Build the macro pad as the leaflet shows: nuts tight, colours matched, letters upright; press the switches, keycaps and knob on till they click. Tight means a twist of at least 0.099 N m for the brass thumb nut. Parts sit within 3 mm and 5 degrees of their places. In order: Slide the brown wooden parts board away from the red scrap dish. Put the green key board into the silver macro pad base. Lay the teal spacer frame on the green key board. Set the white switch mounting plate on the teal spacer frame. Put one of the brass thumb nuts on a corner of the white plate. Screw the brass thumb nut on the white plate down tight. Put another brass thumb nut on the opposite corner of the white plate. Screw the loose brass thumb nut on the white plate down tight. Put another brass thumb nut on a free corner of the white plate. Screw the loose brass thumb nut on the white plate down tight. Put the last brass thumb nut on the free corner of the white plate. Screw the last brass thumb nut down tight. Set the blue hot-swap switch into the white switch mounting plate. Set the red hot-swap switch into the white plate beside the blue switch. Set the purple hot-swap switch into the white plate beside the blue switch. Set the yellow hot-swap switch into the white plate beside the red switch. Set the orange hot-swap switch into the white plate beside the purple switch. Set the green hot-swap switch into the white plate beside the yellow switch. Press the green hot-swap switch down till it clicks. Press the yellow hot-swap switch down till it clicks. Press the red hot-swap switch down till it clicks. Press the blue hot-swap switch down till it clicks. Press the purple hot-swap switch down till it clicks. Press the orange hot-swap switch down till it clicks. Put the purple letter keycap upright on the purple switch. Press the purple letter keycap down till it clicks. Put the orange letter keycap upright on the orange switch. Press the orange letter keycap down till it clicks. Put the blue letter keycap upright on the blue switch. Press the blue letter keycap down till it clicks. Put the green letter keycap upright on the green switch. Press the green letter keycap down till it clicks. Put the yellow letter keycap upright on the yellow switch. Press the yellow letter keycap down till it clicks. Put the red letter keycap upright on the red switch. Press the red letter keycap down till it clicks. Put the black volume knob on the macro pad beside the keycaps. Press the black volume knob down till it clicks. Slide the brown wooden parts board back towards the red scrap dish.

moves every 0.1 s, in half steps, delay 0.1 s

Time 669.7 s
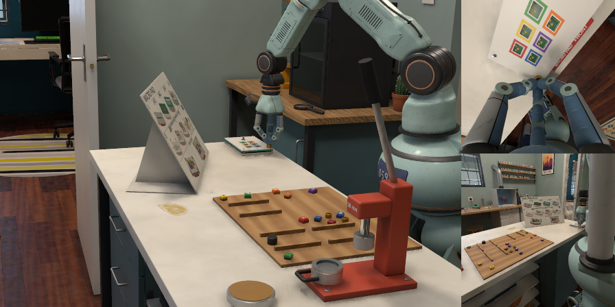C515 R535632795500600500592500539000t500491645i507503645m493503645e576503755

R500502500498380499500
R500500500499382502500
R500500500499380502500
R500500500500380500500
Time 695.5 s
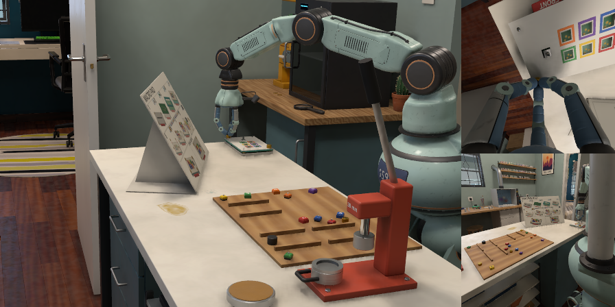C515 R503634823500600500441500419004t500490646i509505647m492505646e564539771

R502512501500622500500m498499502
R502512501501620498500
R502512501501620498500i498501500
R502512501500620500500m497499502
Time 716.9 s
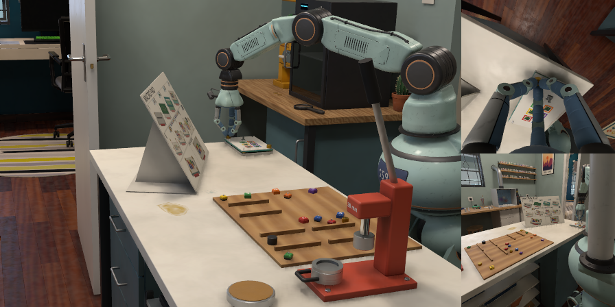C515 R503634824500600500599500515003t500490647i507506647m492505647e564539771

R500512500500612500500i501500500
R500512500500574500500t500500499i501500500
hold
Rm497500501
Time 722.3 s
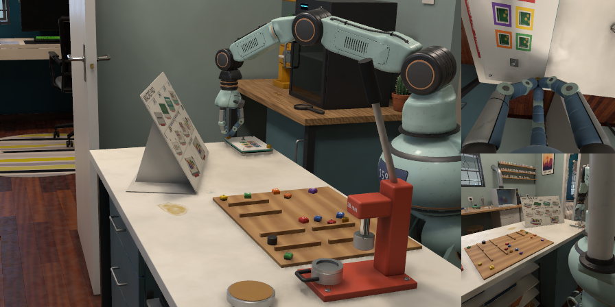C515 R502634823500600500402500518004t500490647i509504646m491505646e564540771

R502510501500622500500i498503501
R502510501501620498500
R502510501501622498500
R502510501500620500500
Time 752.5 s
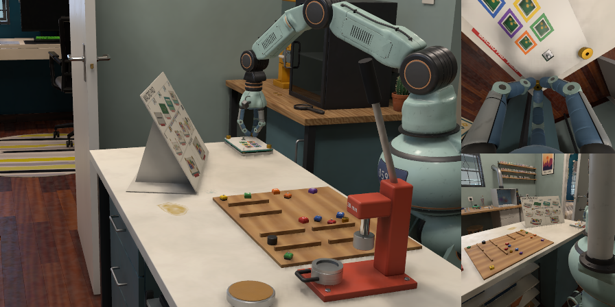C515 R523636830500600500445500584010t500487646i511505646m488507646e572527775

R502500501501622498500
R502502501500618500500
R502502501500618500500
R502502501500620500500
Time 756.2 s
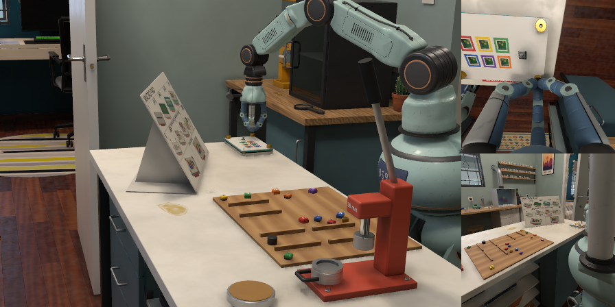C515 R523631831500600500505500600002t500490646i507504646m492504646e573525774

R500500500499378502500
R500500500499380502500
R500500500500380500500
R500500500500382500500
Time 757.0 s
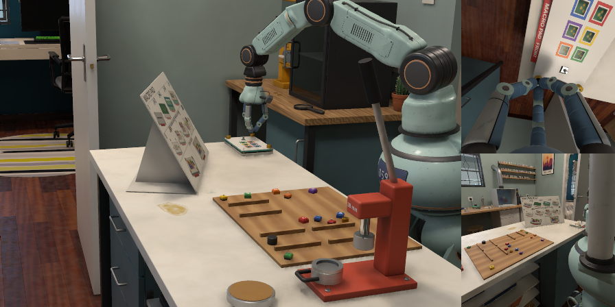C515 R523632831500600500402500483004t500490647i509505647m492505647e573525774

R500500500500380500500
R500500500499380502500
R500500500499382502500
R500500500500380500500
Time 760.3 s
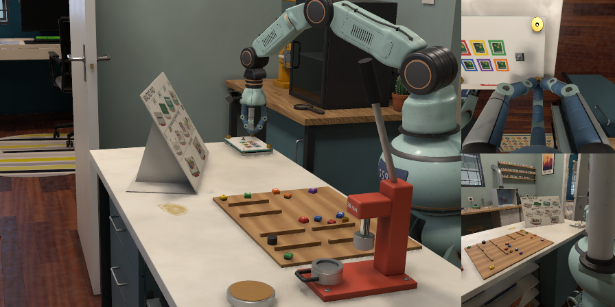C515 R524634831500600500531500595004t500490647i508507647m492504646e573526775

R500512500500622500500i501499500m497500501
R498512499500620500500i501498500
R497512501500622500500i500498500m496500502
R499512502501624498500
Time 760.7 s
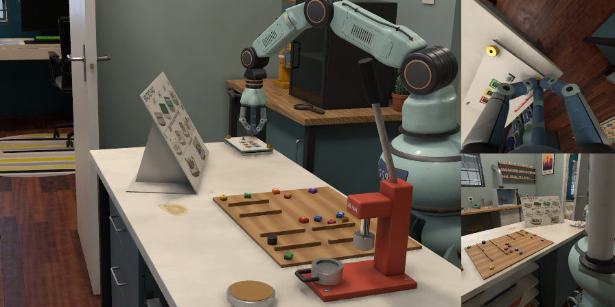C515 R524634831500600500594500535004t500491647i509507647m492505646e573526775

R500512500501620498500i500498500
R500512500500612500500
R500512500500572500500t500499500i500498499
R499512502500528500500i500498499
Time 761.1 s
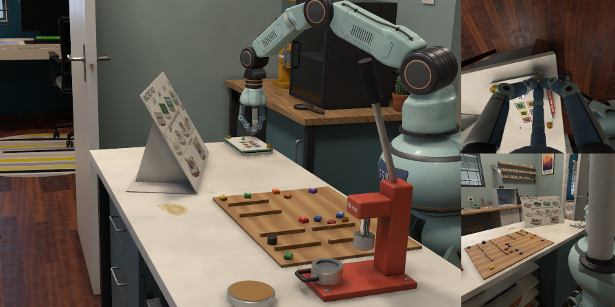C515 R523634831500600500587500450004t500491647i509506647m492505646e573526775

hold
Rt500499500i500498499
R499510502m495499502
R499498502
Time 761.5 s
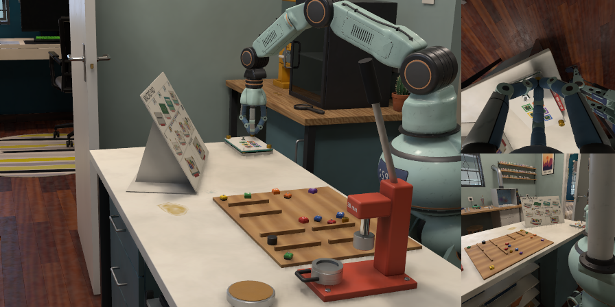C515 R523634831500600500580500440004t500490646i509505646m492506646e573526775

R499488502501492498500
R500488500500450500500i500501500m498500501
R501492498500406500500m502500499
R500498500500384500500i500501501m503500499
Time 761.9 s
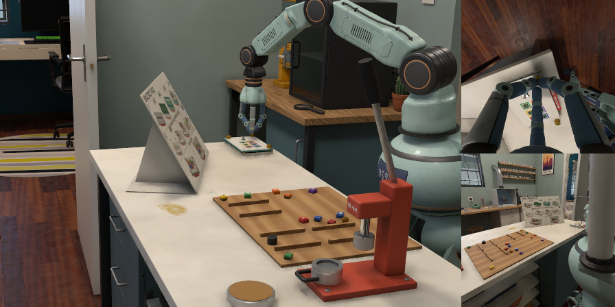C515 R523632831500600500588500453006t500490646i509504646m488504648e573525774

R500500500500382500500m503500499
R500500500499382502500
R500500500499380502500
R500502500500380500500
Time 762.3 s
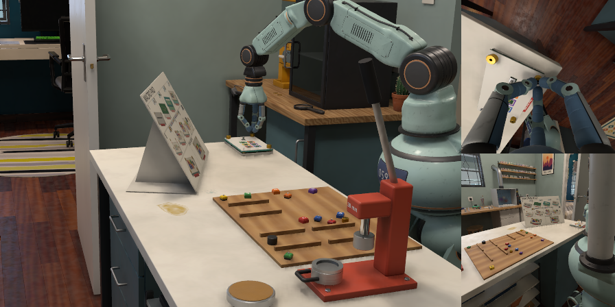C515 R523632831500600500592500538005t500490646i509505647m491505647e573525774

R500502500500378500500
R500500500498382499500
R502500501498382499500
R500500500500380500500
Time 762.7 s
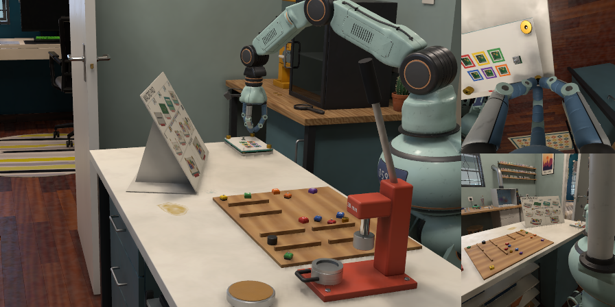C515 R523632831500600500528500596005t500490646i509505647m491505647e573525774

R500500500499380502500
R500500500497378501500
R500502500500380500500
R500502500500380500500
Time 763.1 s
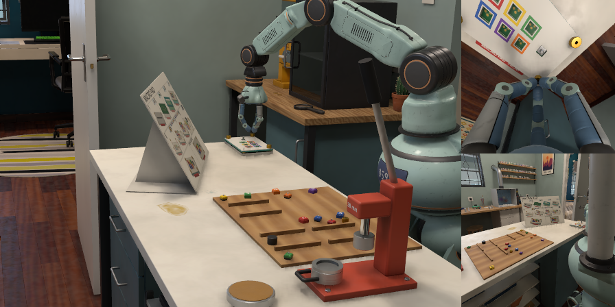C515 R523632831500600500442500581005t500490646i509505647m491505647e573525774

R500500500500380500500
R500500500500380500500
R500500500500378500500
R500500500498378499500
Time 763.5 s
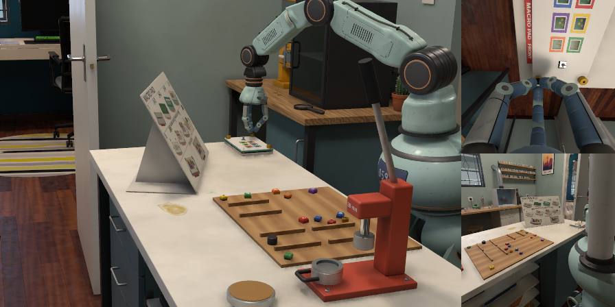C515 R523632831500600500400500506005t500490646i509505647m491505647e573525774

R500500500498382499500
R500500500500380500500
R500500500499380502500
R500500500499380502500
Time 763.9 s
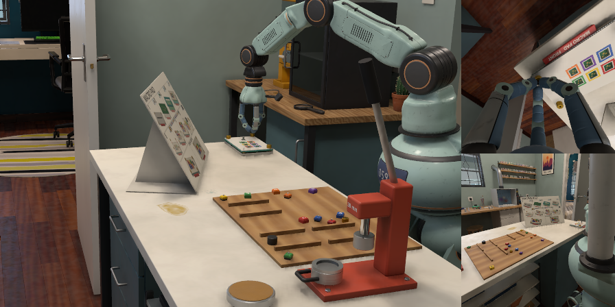C515 R523632831500600500434500425005t500490646i509505647m491505647e573525774

R500502500500382500500
R500502500500382500500
R500500500500390500500
R500500500500430500500
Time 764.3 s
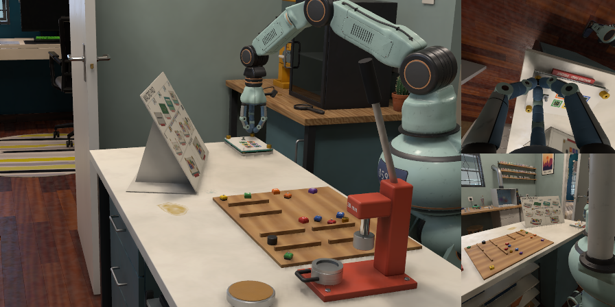C515 R523632831500600500518500402005t500490646i509505647m491505647e573525774

R500500500500474500500
hold
hold
R500510500500500500500
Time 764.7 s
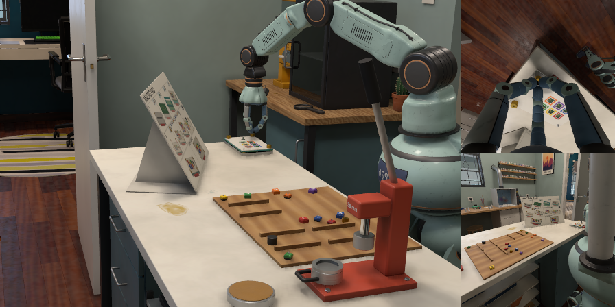C515 R523632831500600500547500412005t500490646i509505647m491505647e573525774

R500520500500508500500
R500516500500550500500
R500512500500594500500
R500512500500614500500i499501500
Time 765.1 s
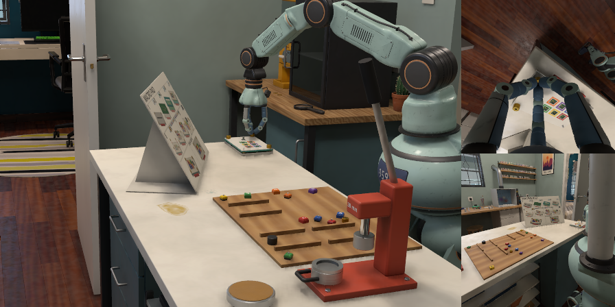C515 R523634831500600500533500405005t500490646i510504647m492505647e573526775

R500512500501620498500i498501500
R500512500501624498500
R500512500500622500500i498502500
R502512501500620500500t500501500
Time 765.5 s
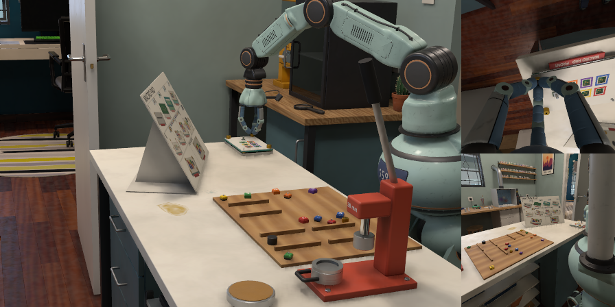C515 R523634831500600500448500414004t500489646i510504647m492505646e573526775

R501510503500620500500
R500510500501620498500i497503500
R500512500501620498500
R500512500500620500500
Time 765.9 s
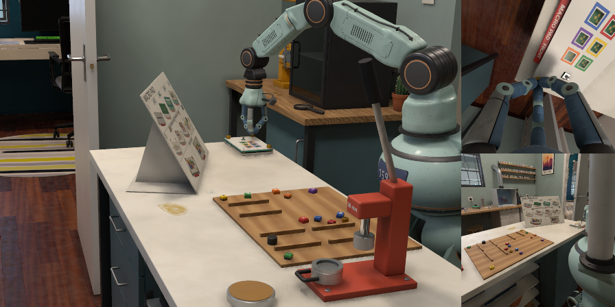C515 R523634831500600500401500487004t500490647i510504646m492505646e573526775

R502510501500624500500
R502510501500622500500
R500512500500622500500i497503500m500501500
R500512500500622500500
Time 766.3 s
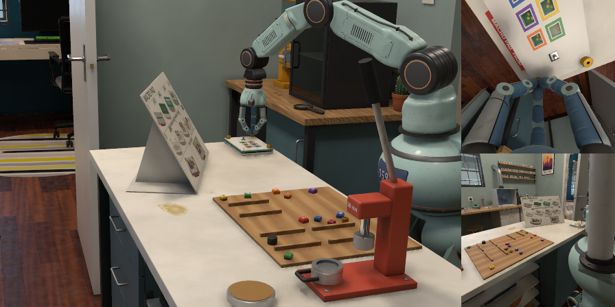C515 R523634831500600501427499569004t500490647i509504646m491504646e573526775

R500510500498624499500
R502510501498624499500i497504500m500501501
R502510501500622500500
R502510501500622500500m501501501
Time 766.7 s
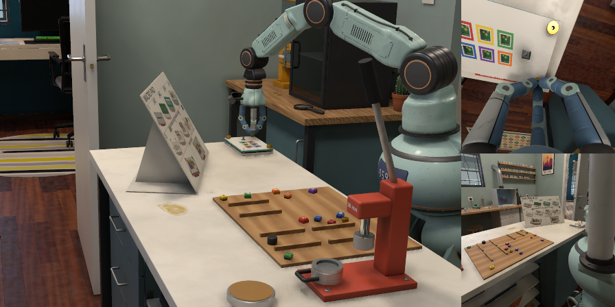C515 R523634831500600500509500600004t500490646i509504646m490505646e573527775

R502512501501624498500
R500512500501622498500i498503501
R498510499500620500500m500501501
R500510500500622500500
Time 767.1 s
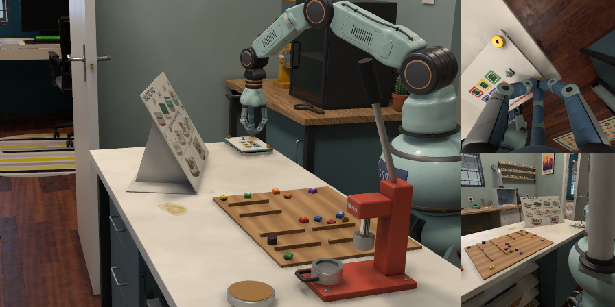C515 R524634831500600500584500555004t500490646i507508647m492506646e573527775

R500512500500620500500t500500501i500499500
R500512500501620498500i501499500
R500512500501612498500t500499501i501498500m499499501
R500512500500572500500
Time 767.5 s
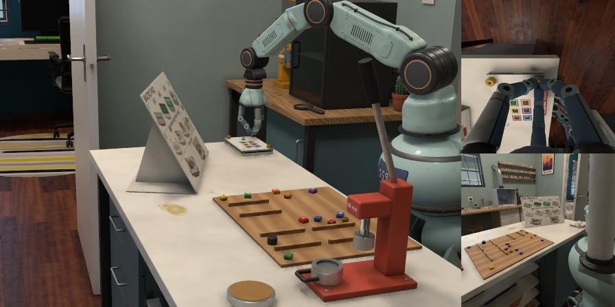C515 R523634831500600500595500469004t500491647i507508647m492506646e573527775

R500512500500526500500t500499500i501497499
Rt500499500m498498501
Ri501497499
R499508502t500499500m497498501
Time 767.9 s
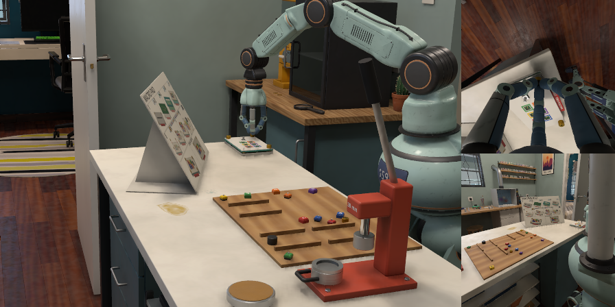C515 R523634831500600500580500441004t500490647i508506646m493506646e573526775

R499498502i501497500
R499486502500492500500m496497501
R500486500500452500500i500499500
R500494500500406500500i499501500m501500500
R500500500500386500500m502501499
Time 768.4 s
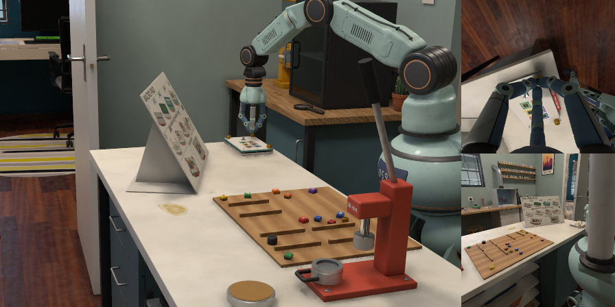C515 R523632831500600500589500454005t500489647i509504646m490503647e573525774

R500500500499382502500
R500500500499380502500
R502500501500382500500m500501500
R500500500500380500500
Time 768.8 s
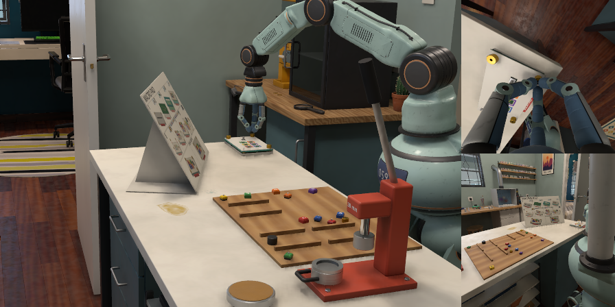C515 R523632831500600500592500538004t500489647i509505646m492504646e573525774

R500500500500380500500t500501500
R500502500498380499500
R500502500498380499500
R500500500499378502500
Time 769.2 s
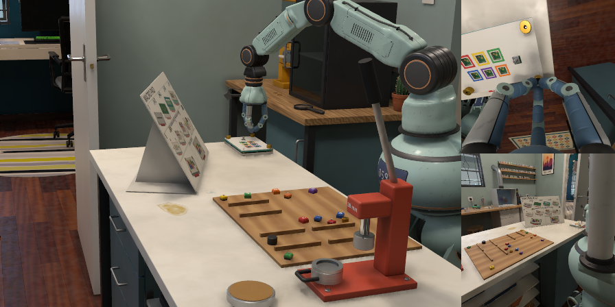C515 R523632831500600500528500596004t500490647i509505646m492505646e573525774

R500500500499382502500
R500500500500382500500
R500500500500380500500
R500500500500382500500
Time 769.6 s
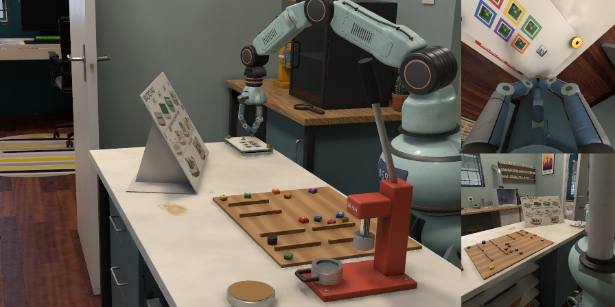C515 R523632831500600500441500581003t500490647i508505646m492505646e573525774

R500502500498380499500
R500502500498382499500
R500500500500378500500
R500500500500380500500
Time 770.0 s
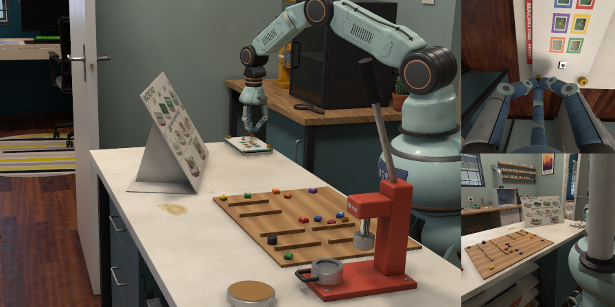C515 R523632831500600500400500505003t500490647i508505646m492505646e573526774

R500500500500382500500
R500500500500380500500
R500500500500378500500
R500500500498380499500
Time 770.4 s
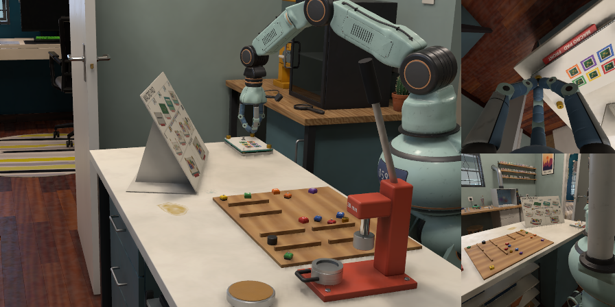C515 R523632831500600500434500425003t500490647i508505646m492505646e573525774

R500500500498378499500
R500502500499380502500
R500502500499390502500
R500500500500430500500
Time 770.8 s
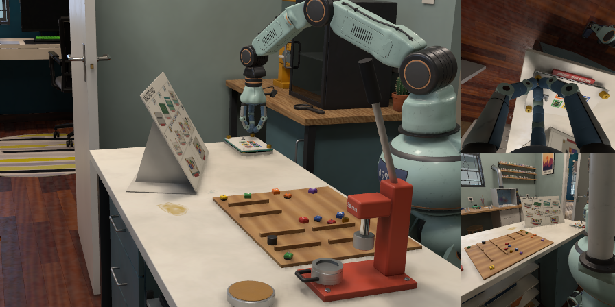C515 R523632831500600500518500402003t500490647i508505646m492505646e573526774

hold
R500500500500496500500
hold
hold
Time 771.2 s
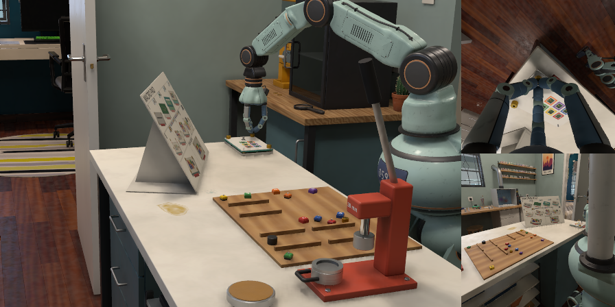C515 R523632831500600500548500412003t500490647i508505646m492505646e573526774

R500510500
R500520500500510500500
R500516500500550500500
R500512500500594500500
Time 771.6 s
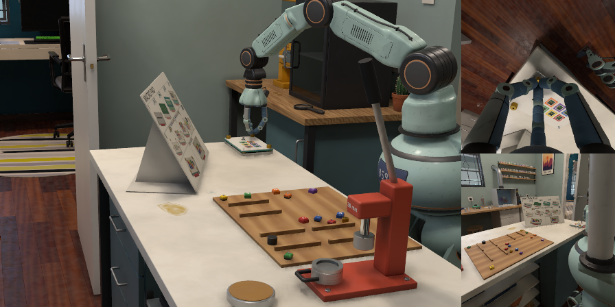C515 R523634831500600500545500411003t500491647i509505646m492505646e573527775

R500510500500616500500t500499500
R500510500501624498500
R500510500501622498500i499501501
R500510500500620500500m499499501
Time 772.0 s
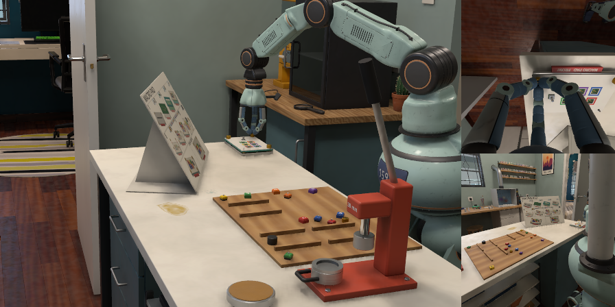C515 R523634831500600500469500405004t500490646i509504646m492505646e573527775

R500510500500620500500i499502501
R499510502500622500500m499500501
R499512502501622498500
R502512501501622498500i500503501
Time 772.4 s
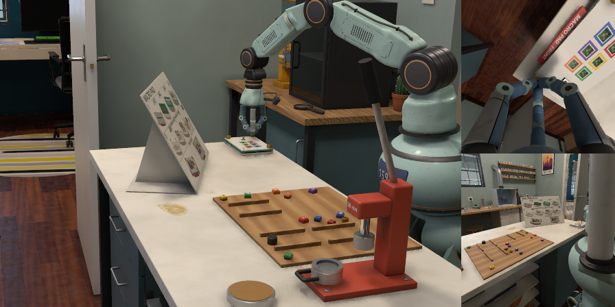C515 R523634831500600500406500465003t500490647i509503646m492504646e573526775

R502512501500622500500
R502512501500622500500i500504501m498501501
R502512501500620500500
R500512500500620500500
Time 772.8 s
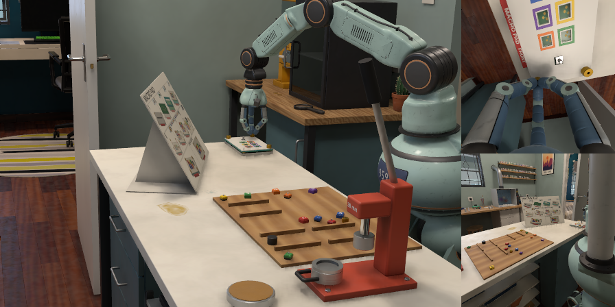C515 R523634831500600500414500552003t500490647i509504646m492504646e573526775

R500510500500622500500t500501500i500505502m498501502
R500510500498622499500
R500510500498622499500
R502512501501620498500
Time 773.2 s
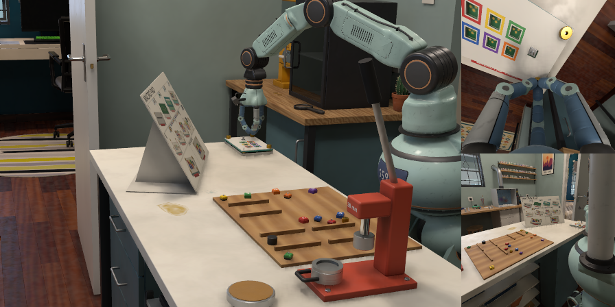C515 R523634831499600500487500599003t500490647i508504646m491505647e573526775

R502512501501620498500i501505501
R500512500500624500500
R500512500500624500500
R500512500500622500500i501500500
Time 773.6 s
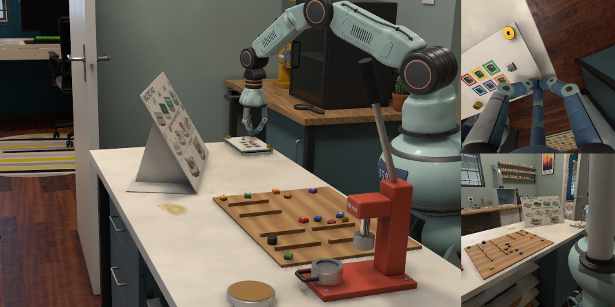C515 R523634831500600500569500572004t500490647i508508647m492505647e573527775

R500512500500620500500i500497499
R500512500500620500500t500499500i500496499
R500512500501622498500
R499512502501612498500
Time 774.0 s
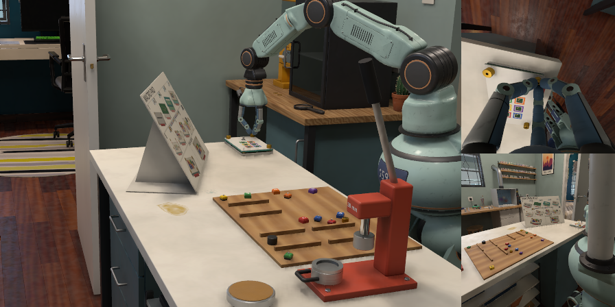C515 R524634831500600500600500490004t500490646i509506647m492505646e573527775

R499510502500570500500m497501502
R499510502500526500500m496500502
hold
hold
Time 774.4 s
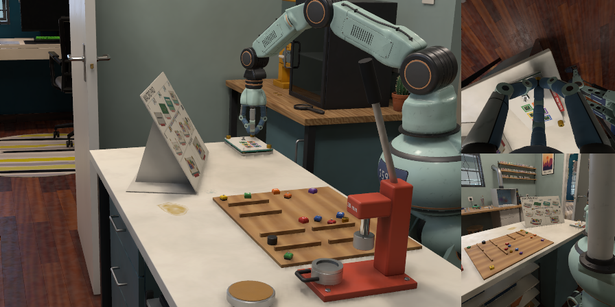C515 R523634831500600500580500441004t500490646i509506647m492506646e573527775

R500498500m496499502
R500486500500492500500i499499500
R500486500500450500500
R500494500500406500500m501500499
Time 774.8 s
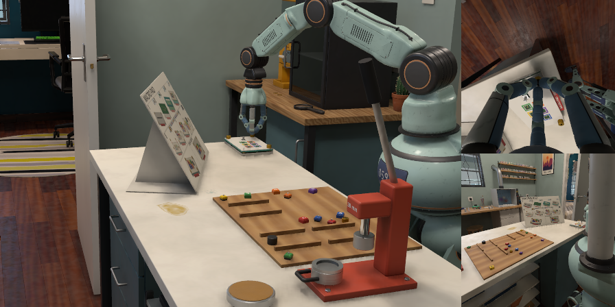C515 R523633831500600500582500442006t500490646i509505646m489505648e573526775

R500500500500386500500m502500498
R500500500500380500500
R500500500499382502500
R500500500499380502500
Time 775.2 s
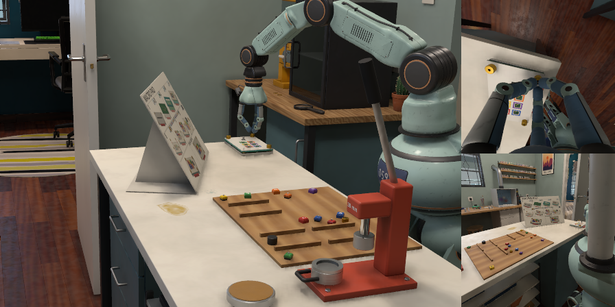C515 R523632831500600500599500517004t500490646i508505647m491505647e573525774

R502500501500380500500
R500500500500380500500
R500500500500382500500
R500502500498378499500
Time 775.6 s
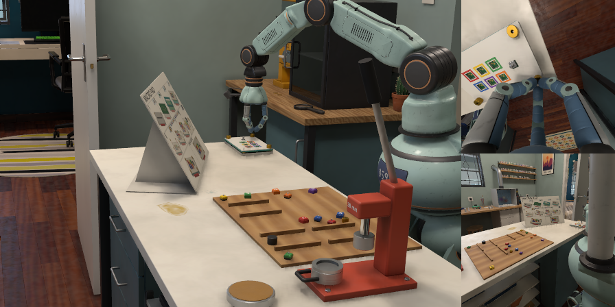C515 R523632831500600500549500587004t500490646i508505647m491505646e573525774

R500502500498382499500
R500500500497382501500
R500500500499380502500
R500500500500378500500
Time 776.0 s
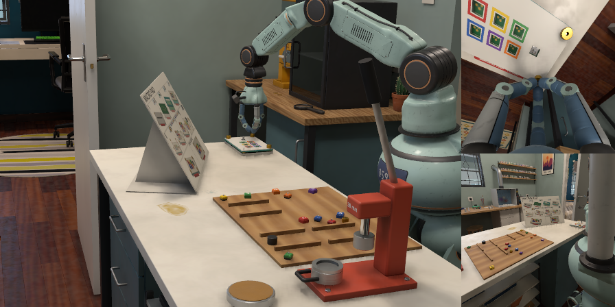C515 R523632831500600500462500593004t500490646i508505647m491505646e573525774

R500500500500380500500
R499500502500378500500
R500500500498380499500
R500502500498380499500
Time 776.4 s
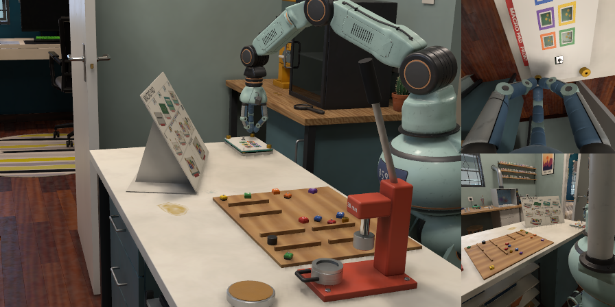C515 R523632831500600500404500527004t500490646i508505647m491505646e573525774

R500502500500380500500
R500500500499380502500
R500500500500378500500
R500500500500382500500
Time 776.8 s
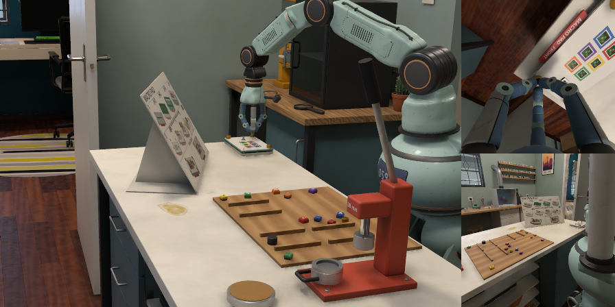C515 R523632831500600500419500441004t500490646i508505647m491505646e573525774

R500500500500380500500
R500500500500380500500
R500500500500382500500
R500500500498388499500
